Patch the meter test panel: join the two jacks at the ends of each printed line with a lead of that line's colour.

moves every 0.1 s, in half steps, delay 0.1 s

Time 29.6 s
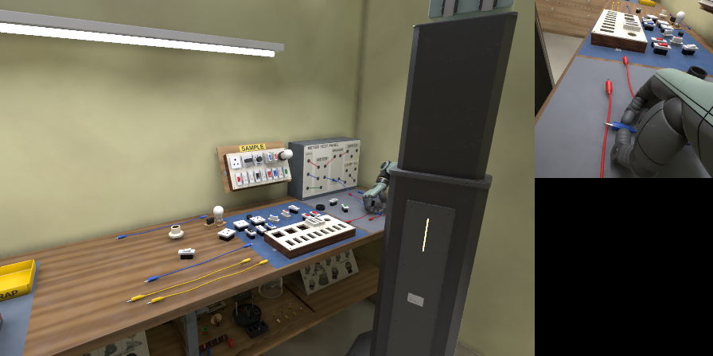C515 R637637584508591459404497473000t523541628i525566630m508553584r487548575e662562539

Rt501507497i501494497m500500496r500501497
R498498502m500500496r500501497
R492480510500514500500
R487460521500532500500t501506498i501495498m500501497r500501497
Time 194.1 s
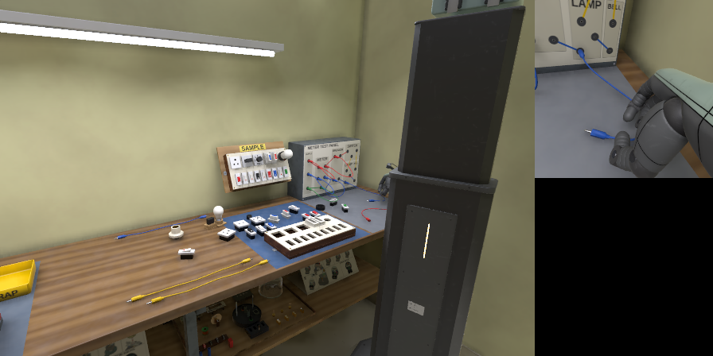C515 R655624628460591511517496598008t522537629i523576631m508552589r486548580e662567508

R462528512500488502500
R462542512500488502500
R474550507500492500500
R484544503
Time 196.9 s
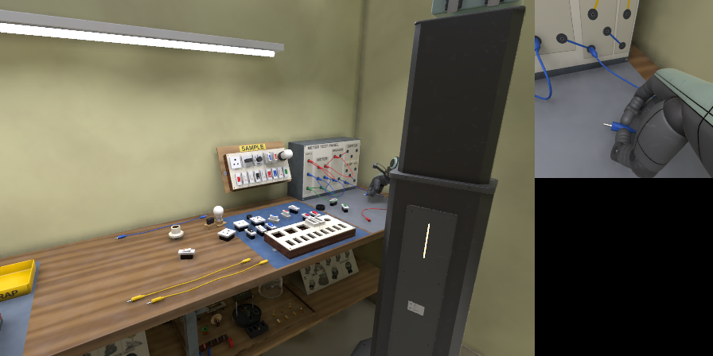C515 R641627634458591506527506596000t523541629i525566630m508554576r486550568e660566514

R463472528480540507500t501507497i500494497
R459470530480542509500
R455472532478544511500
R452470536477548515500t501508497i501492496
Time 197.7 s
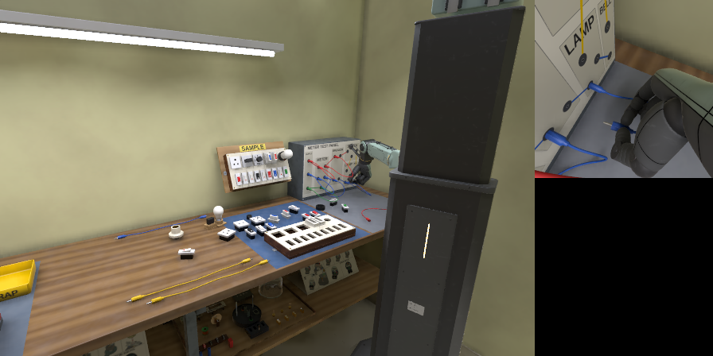C515 R620616652447584512574540554000t523542629i525567631m508554576r486552568e649556539

R474504535
R489502515500502502500
hold
Rt501505498i501494497
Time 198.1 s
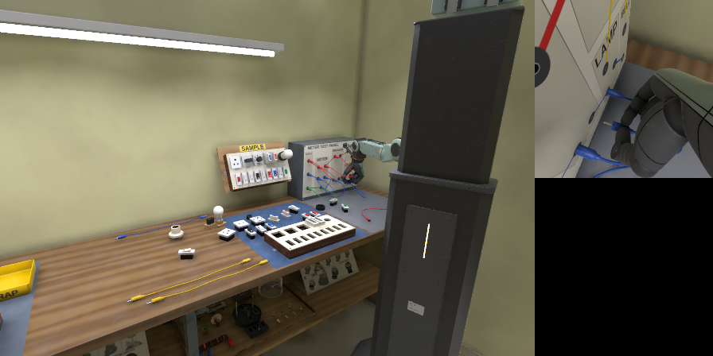C515 R615617659446583512576543548000t523542629i525567631m508554576r486552568e645549550

Rt501503499i501496498m500500501
Rm500500502r500499501
R498498504
R494494508498500498500m500500502r500499502
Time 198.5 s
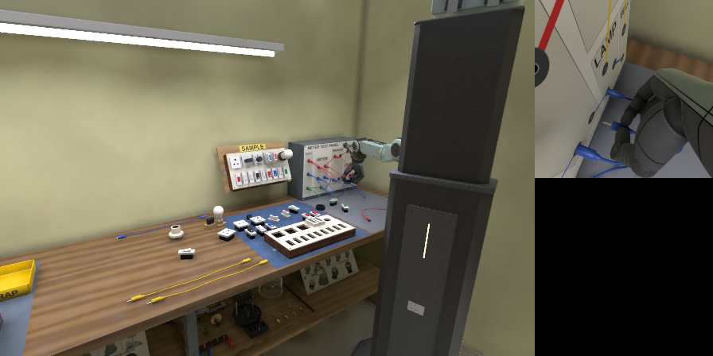C515 R615617659446583512576543549000t523542629i525567631m508554577r486551568e645550550

R491494512498500496500
R491498514
R493500512500502498500
R494498510
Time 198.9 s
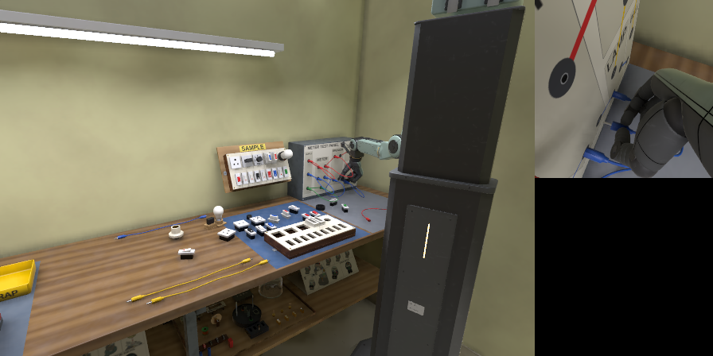C515 R613616661447584512577542548000t523542629i525567631m508554578r486551570e643547553

R496500506
R494498506
R496498504
R498500502
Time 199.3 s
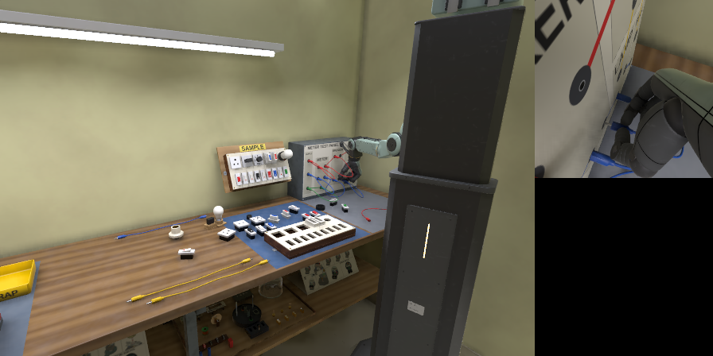C515 R612616663447584512577542548000t523542629i525567631m508554578r486551570e642545555

hold
Rt501504498
Rt501505498i501495498m500500499r500500499
R500500502502502502500t501509495i501491495m500499500r500500501
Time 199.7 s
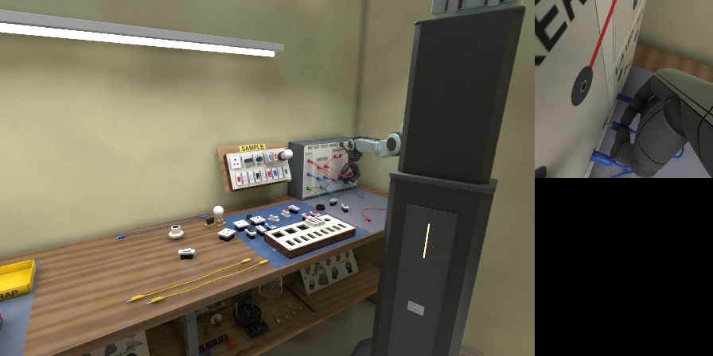C515 R612616663447584512577542548000t523542629i525567631m508554578r486551570e642545556

R500500502508504508500t502516492i503485491
R498500502512504507500t504524486i505478485r500501500
Rm500501499r500501498
R496498506504500502500i505478484m500501498
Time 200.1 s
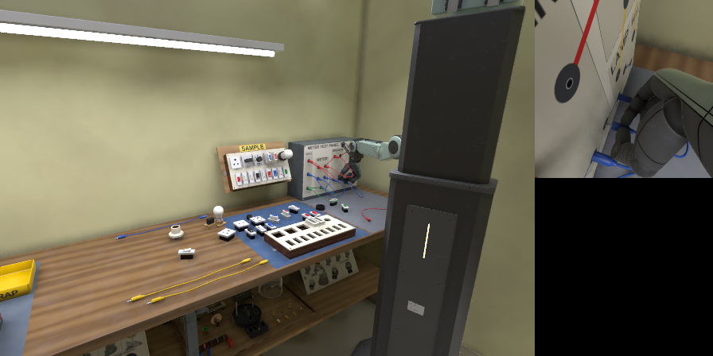C515 R612616663445581518577542548000t523543629i525567632m508553578r486551570e643547552

R494496510t504524485i506477483r500500498
R493494512
R491494514
R489494515
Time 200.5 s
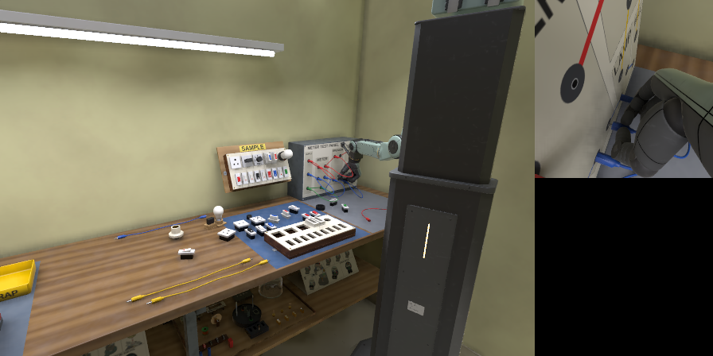C515 R611616664444581518577542549000t523543629i524567632m508554576r486552568e643547553

R487492517
R487492519
R485492519
R487492517
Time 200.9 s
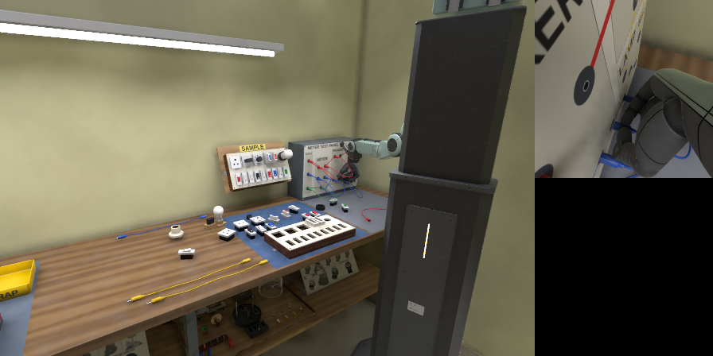C515 R610616666444581518577542549000t521543628i524567632m508554576r486552567e642545555

R493492514
hold
hold
R493492512t504522487i505477484m500500499
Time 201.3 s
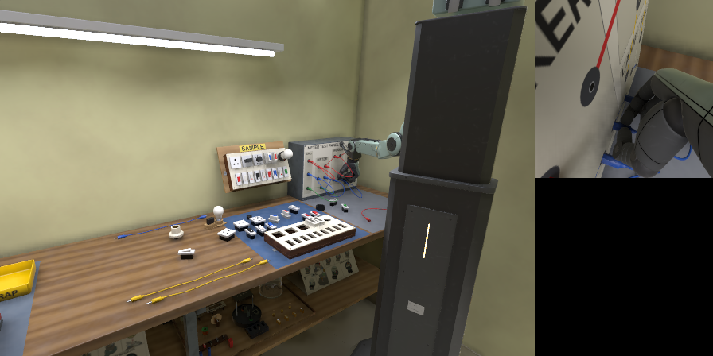C515 R610616666444581518577542548000t521543628i524567632m508554576r486552567e642545555

R496494508t502511494i502488493
R500498502t500499500i500499500m500500501
R502498500i500501500m500500501
R502500498500500500500t500499500
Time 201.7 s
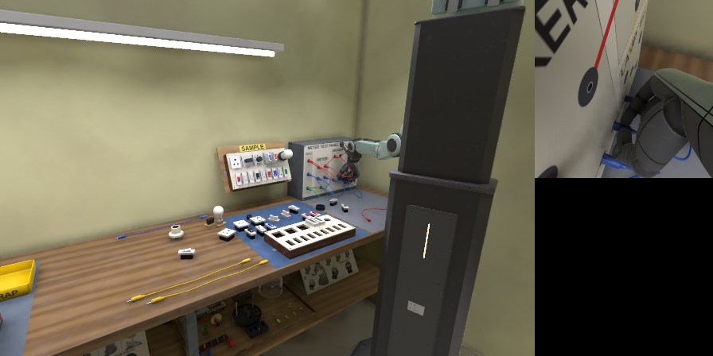C515 R610616666444581519577542549000t521542629i524567632m508554576r486552567e642546554

R502500496t500499500i500501500
R506498492t500500499
R521484481t500497500i499503500
R539466472500498500500t501494500i499509499m500499504r500498504
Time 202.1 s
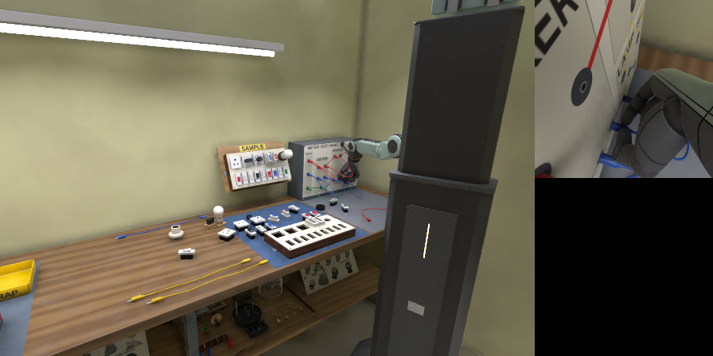C515 R612614664444581519577542549001t521541628i524569632m508554577r486552567e644548551

R555448468500494500500i499508499m500499508r500497507
R567438465502490500500t501497500i500504499m500499509r500497508
R561424467502486500500m500500507r500499507
R545404472504480498500t500501500m500500505r500500505
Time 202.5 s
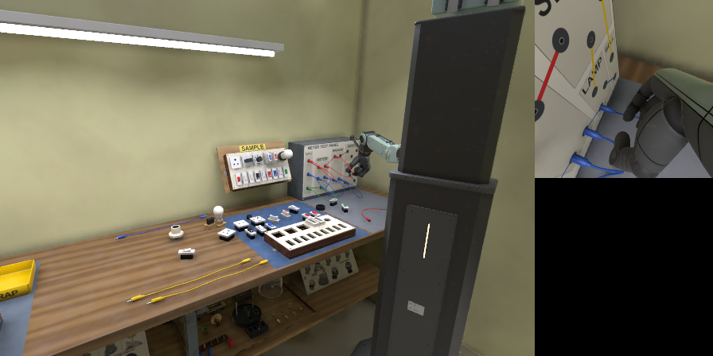C515 R623603657444581517574541553009t522536628i524577631m508552585r487548575e649553544

R509392472506482496500
R463394468506492496500
R426404463504500494500r500500501
R406414460502506494500
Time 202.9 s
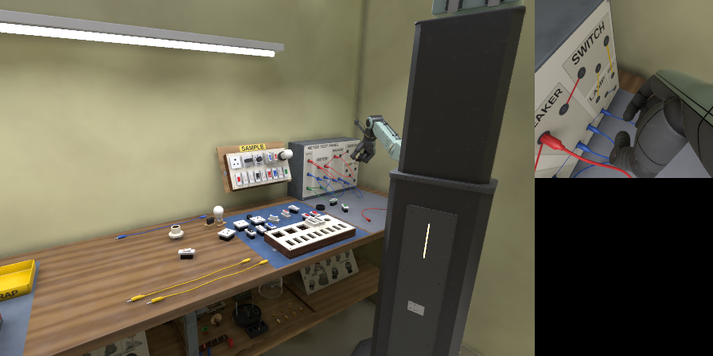C515 R619578649445582517571535561008t522537628i524576631m508552589r486548579e648556540

R396432457500506494500
R388452453496504492500
R390480449490496490500
R398520448481486489500
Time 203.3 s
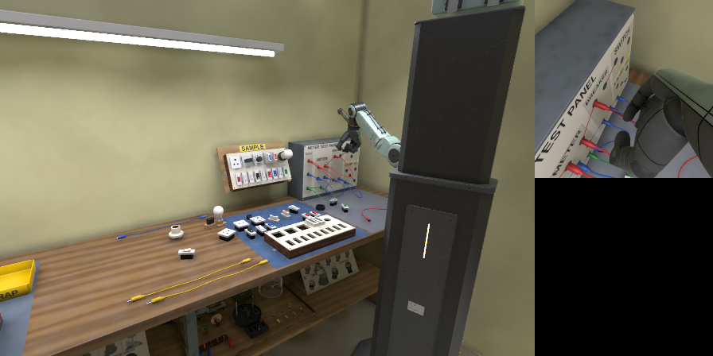C515 R599568641450585517575532558008t522537628i524576631m508552589r486548580e639554541

R418544456477482489500
R449554468480480491500
R475540483486484497500
R494520492
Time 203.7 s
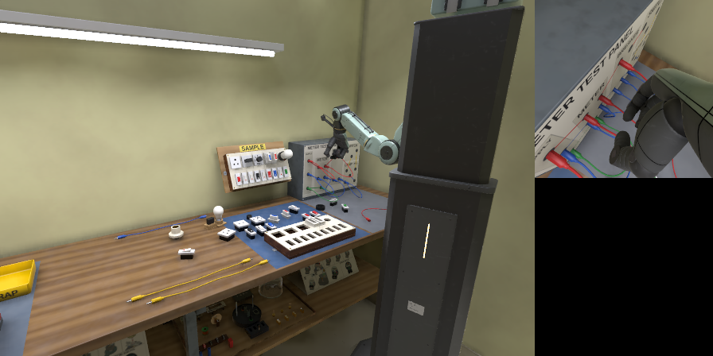C515 R583578631456590498570535562008t522537628i524576631m508552589r486548580e630551542

hold
R500500500500500500500
R500498500
B498500496
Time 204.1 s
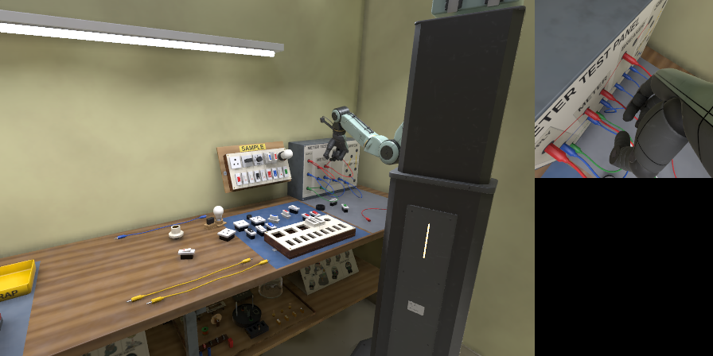C515 R583579631456590496569536563008t522537628i524576631m508552589r486548580e630550542

B491500487
B481500473
R500498496 B472501460
B466502450
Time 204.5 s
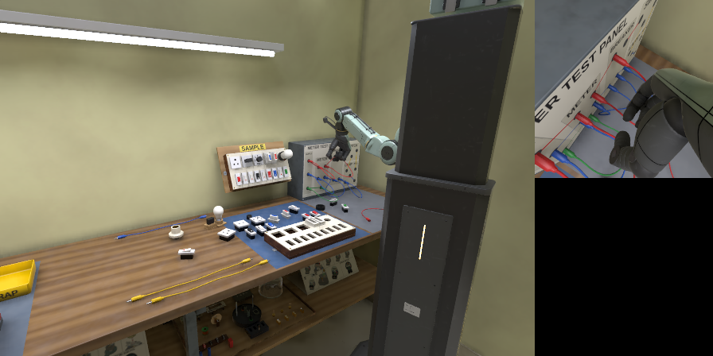C515 R588579631456590499572537559008t522537628i524576631m508552589r486548580e630550540

R500498498 B462502446
B461502447
B464502449
B469501455
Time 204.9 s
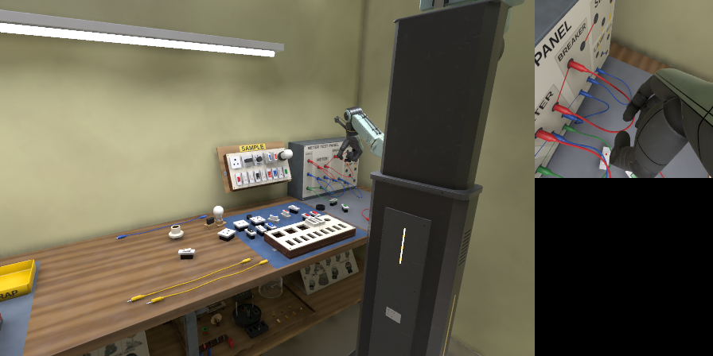C515 R603578626456590506581536546008t522537628i524576631m508552589r486548580e629550530

B475501465
B484501477
R500502502 B493500490
R500502502 B496500499
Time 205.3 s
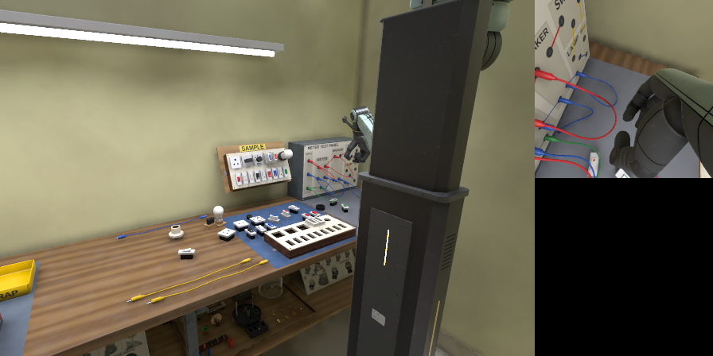C515 R610578622457590510585536538008t522537628i524576631m508552589r486548580e628550524

B493500500
B487500500
B481500500
B475500500
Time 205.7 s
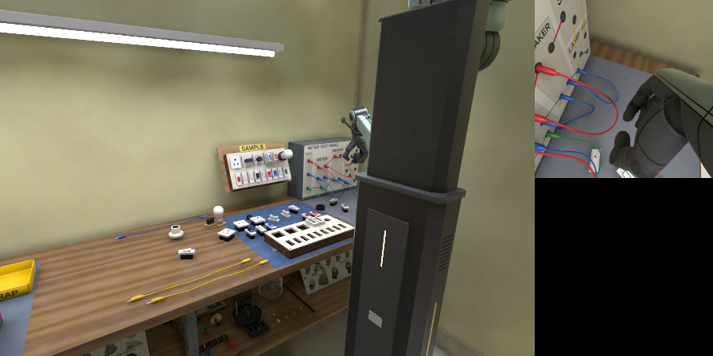C515 R606579620457590510585537538008t522537628i524576631m508552589r486548580e623550521

B469500501
B465500501
B461500501
B456500500
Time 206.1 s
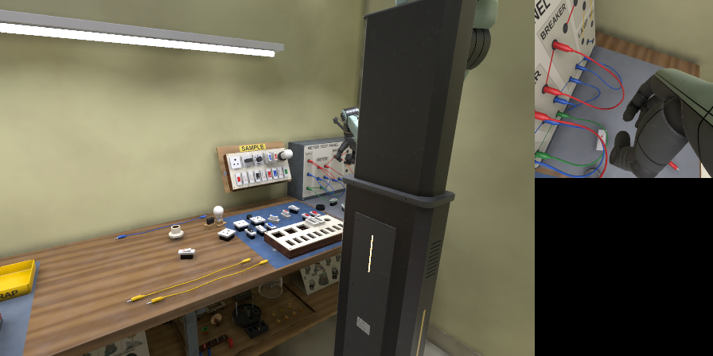C515 R595579613457590510585536538008t522537628i524576631m508552589r486548580e614550515

B451500500
B448500500
B445500500
B442500500
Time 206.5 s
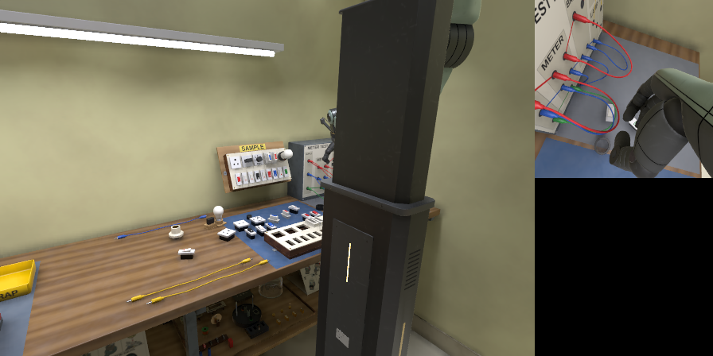C515 R573579600457590510585536538008t522537628i524576631m508552589r486548580e590550501

B439500500
B438500500
B436500500
B436500501
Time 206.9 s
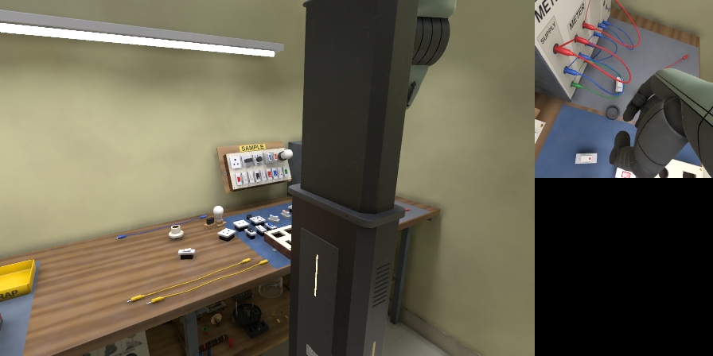C515 R550579585457590510585536538008t522537628i524576631m508552589r486548580e567550486

B435500501
B435500500
B435500500
B437500500
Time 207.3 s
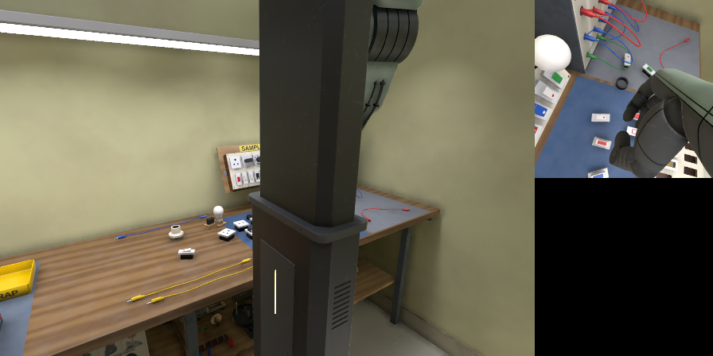C515 R528579572457590510585536538008t522537628i524576631m508552589r486548580e549550475

B439500500
B440500500
B443500500
B446500500
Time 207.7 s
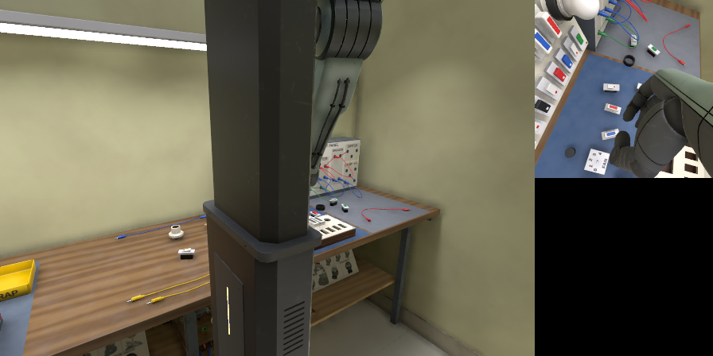C515 R505579558457590510585536538008t522537628i524576631m508552589r486548580e525550461

B449500500
B453500500
B458500500
B462500500
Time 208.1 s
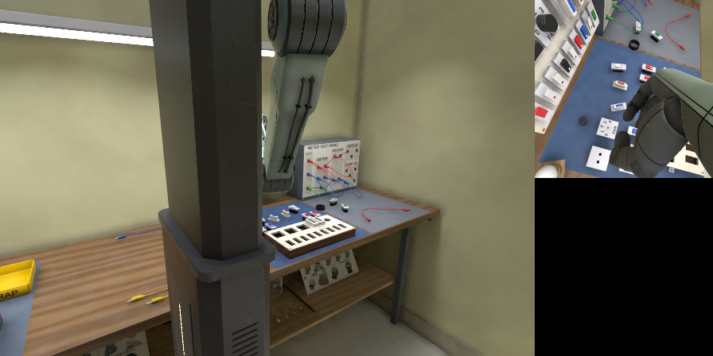C515 R487579546457590510585536538008t522537628i524576631m508552589r486548580e506550449

R502500502 B466500500
B472500500
B477500500
B483500500
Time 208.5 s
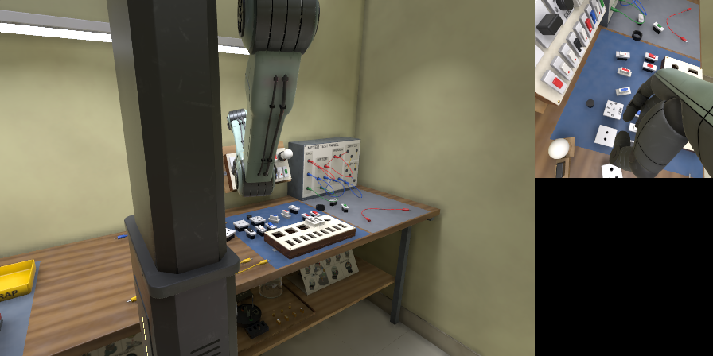C515 R474578539457590510585536538008t522537628i524576631m508552589r486548580e493550441

B488500500
B494500500
B497500503
B497500513
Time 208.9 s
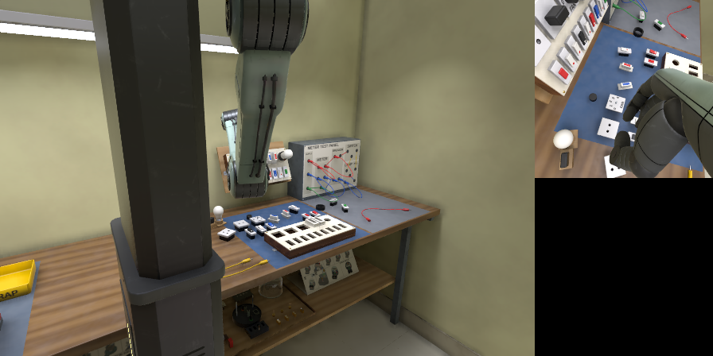C515 R470579537457590510585536539008t522537628i524576631m508552589r486548580e488550438

B494500526
R496500498 B490500539
B487500548
R494498496 B486499554
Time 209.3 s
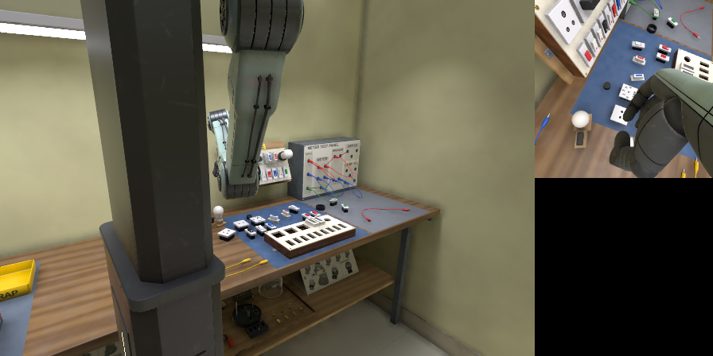C515 R454579533456590506581537546008t522537628i524576631m508552589r486548580e481550436

B485499557
R500500500 B486499554
B488499548
B490500540
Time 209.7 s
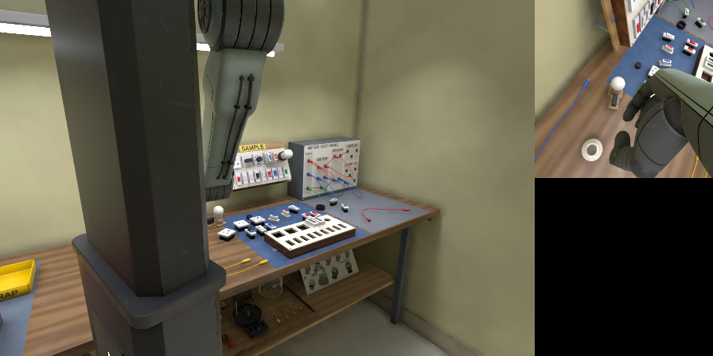C515 R421579522456590499572536559008t522537628i524576631m508552589r486548580e465550431

R504500502 B492500529
B495500516
R506500502
hold
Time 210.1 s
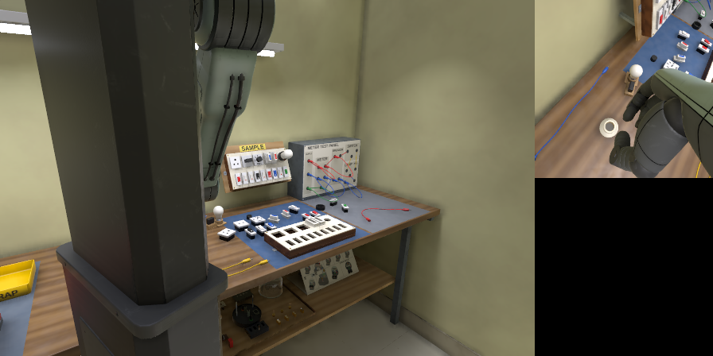C515 R408579515456590496568536564008t522537628i524576631m508552589r486548580e457550427

R502500502
hold
hold
hold
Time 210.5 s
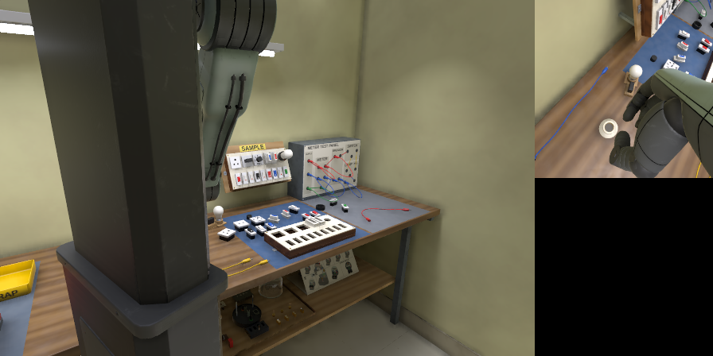C515 R408579515456590496568536564008t522537628i524576631m508552589r486548580e457550427

hold
hold
R500504500
R500516500e500516500
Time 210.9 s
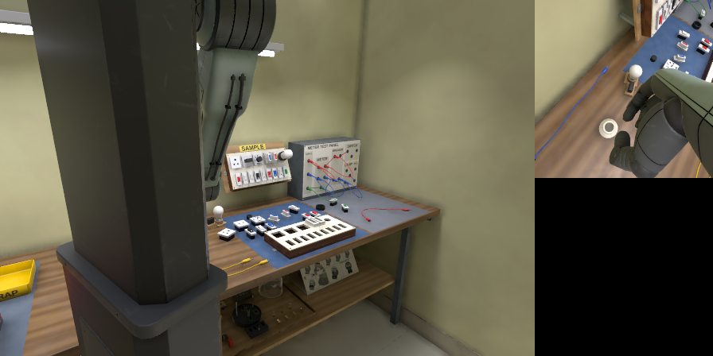C515 R408579515456590496568536564008t522537628i524576631m508552589r486548580e457550427

R500530500e500534500
R500544500e500544500
R500552500e502546498
R500552500e502546496
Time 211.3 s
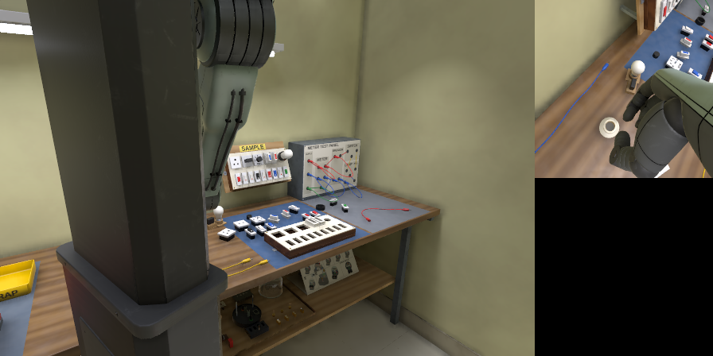C515 R408587515456590496568536564008t522537628i524576631m508552589r486548580e457556427

R500546500e502544498
R500540498e500542500
R502540498e500542500
R502538500e500540500
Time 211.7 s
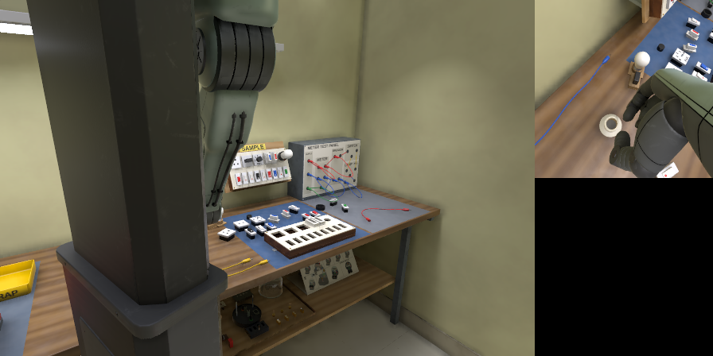C515 R408597515456590496568536564008t522537628i524576631m508552589r486548580e457566427

R500530500e498536504
R500514500e498524504
R500502500
hold
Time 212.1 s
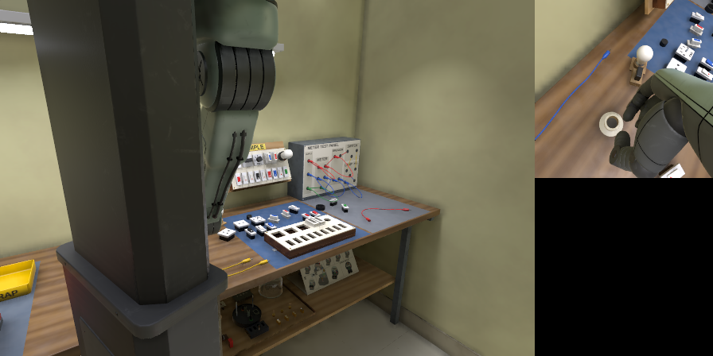C515 R408602515456590496568536564008t522537628i524576631m508552589r486548580e457574427

hold
hold
R476510505508484496500t500498500i499501499
R450520510516468493500t500497500i499502499
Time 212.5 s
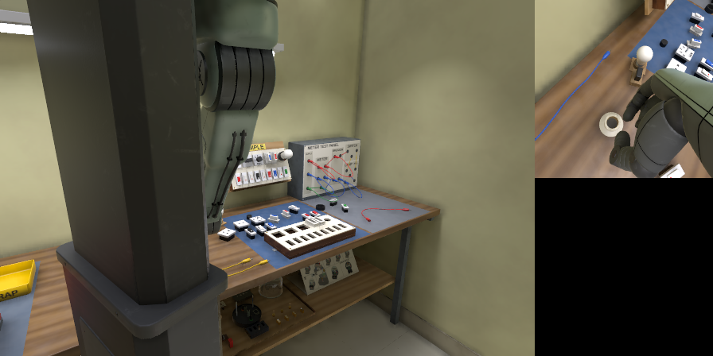C515 R406603516457590496565534568009t522537628i524577631m508552589r486548580e456574427

R432526511524458493500i500502500
R424530511528452493500
R422532511530448495500
R423530513532448499500
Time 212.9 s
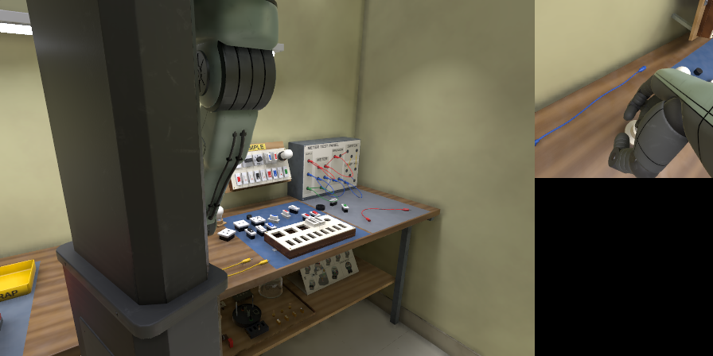C515 R393608518464593498543519589012t522534628i523578630m508552589r486548580e454574424

R423532513532448503500
R425532513530448507500
R420536511528448511500
R420540509527452511500
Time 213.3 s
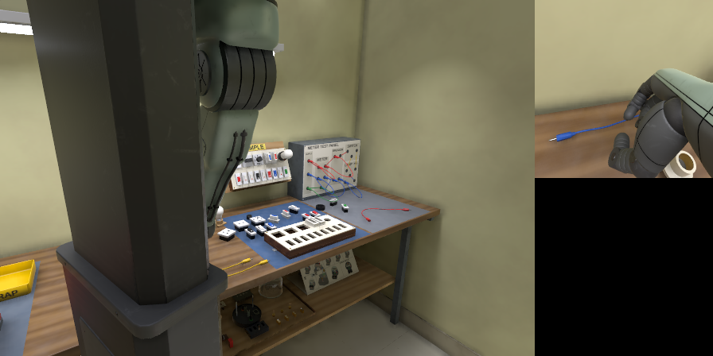C515 R374617522461592504499495600012t522534628i524578630m508552589r486548580e453575422

R432542505520464509500
R446538498512480507500
R470524497506492506500
hold
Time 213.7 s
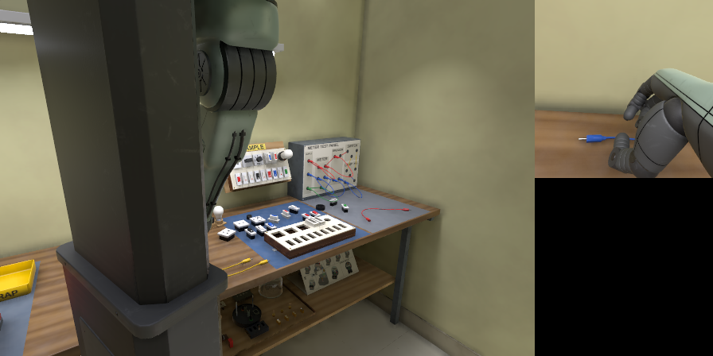C515 R363624523457590505482485597012t522534628i524578630m508552589r486548580e451573424

R500498500
hold
R496502498500498500500
R480514497500496500500
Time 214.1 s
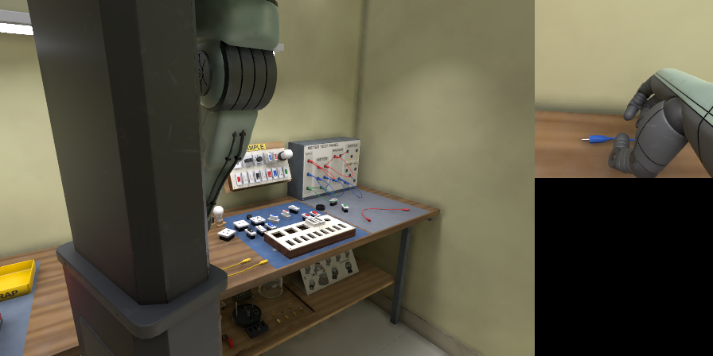C515 R362624523456589506481484597012t522534628i524578630m508552589r486548580e451573424

R464526496500496500500
R464540496500496500500
R472550495
R484544495
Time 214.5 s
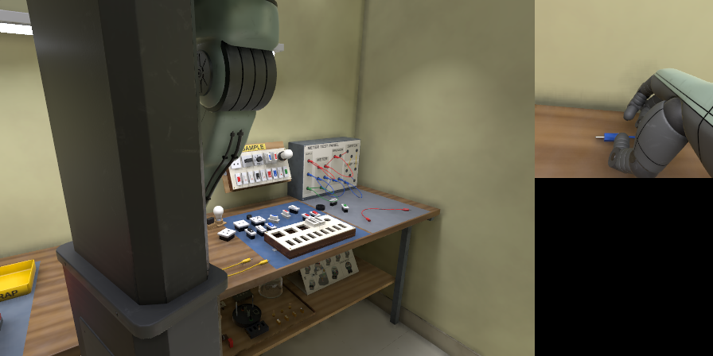C515 R355631522456590504478485596012t522534628i524578630m508552589r486548580e446569427

R494530496
R500516498
Rt500500501
R500508500
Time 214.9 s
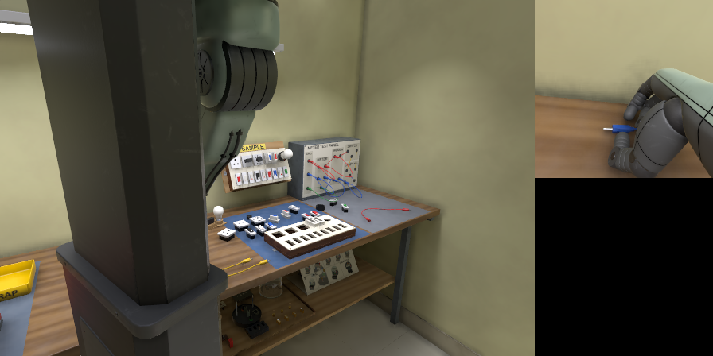C515 R354636522455589505478484596011t523535627i524578630m508552589r486548580e443566429

Rt500500501i500498500
Rt499504501i500495500
hold
Rt499503501i500495500
